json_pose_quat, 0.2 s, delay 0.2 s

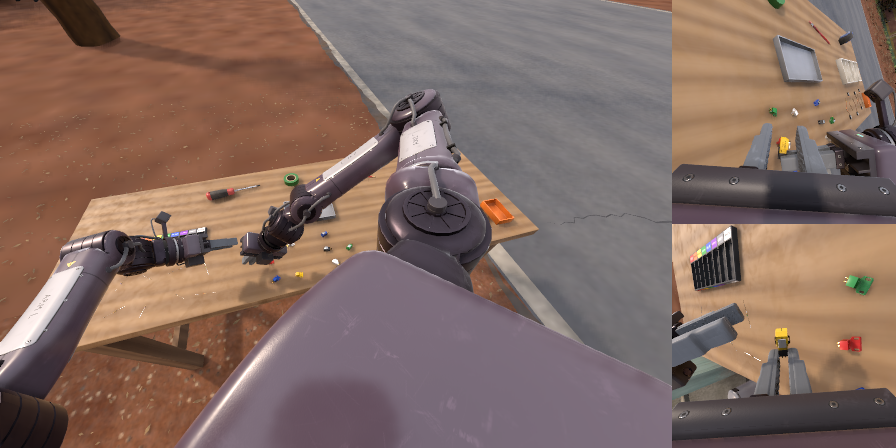R 468 -214 862, 56 34 -76, -51 -57 -64, 10. L 527 -218 903, -31 -78 -55, -70 -20 68, 27. Camera 93 -68 1445, 30 -53 -79, -87 -50 0
{"right": {"position": [0.468, -0.214, 0.862], "rotation": [0.284, -0.863, 0.364, -0.204], "gripper": 0.010}, "left": {"position": [0.527, -0.218, 0.903], "rotation": [0.471, 0.774, -0.420, 0.056], "gripper": 0.027}}

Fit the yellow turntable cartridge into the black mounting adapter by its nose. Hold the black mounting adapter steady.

{"right": {"position": [0.454, -0.266, 0.869], "rotation": [0.267, -0.762, 0.579, -0.113], "gripper": 0.000}, "left": {"position": [0.534, -0.209, 0.909]}}
